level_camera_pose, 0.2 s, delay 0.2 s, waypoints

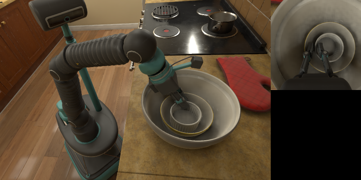R 116 400 324, 53 85 -6, -6 -4 -100, 16. Camera 1383, -6 72 69, 100 9 0
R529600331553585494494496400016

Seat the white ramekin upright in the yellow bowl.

R529600331553585494494496400017
